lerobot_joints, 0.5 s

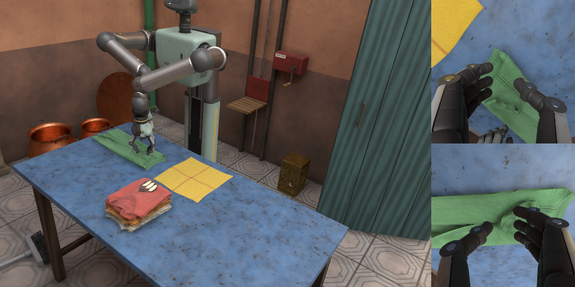R joints 100 -3 -110 98 -69 2 102, 441 83 889, 9 1 -100, 2 100 1, 31, tips 0 -25 144, 23 24 146, 0 24 146, -23 24 146. L joints 109 32 -126 99 -62 12 -68, 541 208 892, -1 1 -100, 73 -69 -1, 32, tips 0 26 145, 23 -24 147, 0 -24 146, -23 -24 146. Torso joints 730. Base. Camera 1437 1307 1716, -70 -53 -48, -63 77 6
{"right_j1.pos": 100.5, "right_j2.pos": -3.4, "right_j3.pos": -109.7, "right_j4.pos": 97.8, "right_j5.pos": -69.0, "right_j6.pos": 2.5, "right_j7.pos": 101.8, "right_grip.pos": 25, "right_thumb_x.pos": 0.0, "right_thumb_y.pos": -25.0, "right_thumb_z.pos": 144.4, "right_index_x.pos": 23.0, "right_index_y.pos": 23.9, "right_index_z.pos": 146.4, "right_middle_x.pos": 0.0, "right_middle_y.pos": 24.0, "right_middle_z.pos": 146.3, "right_ring_x.pos": -23.0, "right_ring_y.pos": 24.0, "right_ring_z.pos": 146.4, "left_j1.pos": 108.6, "left_j2.pos": 31.8, "left_j3.pos": -126.2, "left_j4.pos": 98.8, "left_j5.pos": -62.5, "left_j6.pos": 12.0, "left_j7.pos": -68.5, "left_grip.pos": 25, "left_thumb_x.pos": 0.0, "left_thumb_y.pos": 25.7, "left_thumb_z.pos": 144.7, "left_index_x.pos": 23.0, "left_index_y.pos": -23.7, "left_index_z.pos": 146.5, "left_middle_x.pos": 0.0, "left_middle_y.pos": -23.5, "left_middle_z.pos": 146.3, "left_ring_x.pos": -23.0, "left_ring_y.pos": -24.1, "left_ring_z.pos": 146.3, "t1.pos": 730.3, "forward.pos": 0.0, "left.pos": 0.0, "turn_left.pos": 0.0}

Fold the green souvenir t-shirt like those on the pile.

{"right_j1.pos": 98.9, "right_j2.pos": -10.3, "right_j3.pos": -109.2, "right_j4.pos": 89.5, "right_j5.pos": -69.3, "right_j6.pos": 4.1, "right_j7.pos": 101.1, "right_grip.pos": 25, "right_thumb_x.pos": 0.0, "right_thumb_y.pos": -25.4, "right_thumb_z.pos": 144.5, "right_index_x.pos": 23.0, "right_index_y.pos": 24.0, "right_index_z.pos": 146.3, "right_middle_x.pos": 0.0, "right_middle_y.pos": 24.2, "right_middle_z.pos": 146.2, "right_ring_x.pos": -23.0, "right_ring_y.pos": 24.1, "right_ring_z.pos": 146.4, "left_j1.pos": 107.2, "left_j2.pos": 30.6, "left_j3.pos": -126.1, "left_j4.pos": 97.2, "left_j5.pos": -62.0, "left_j6.pos": 11.6, "left_j7.pos": -88.5, "left_grip.pos": 25, "left_thumb_x.pos": 0.0, "left_thumb_y.pos": 25.1, "left_thumb_z.pos": 144.2, "left_index_x.pos": 23.0, "left_index_y.pos": -23.8, "left_index_z.pos": 146.4, "left_middle_x.pos": 0.0, "left_middle_y.pos": -23.6, "left_middle_z.pos": 146.3, "left_ring_x.pos": -23.0, "left_ring_y.pos": -24.3, "left_ring_z.pos": 146.3, "t1.pos": 730.8, "forward.pos": 0.0, "left.pos": 0.0, "turn_left.pos": 0.0}
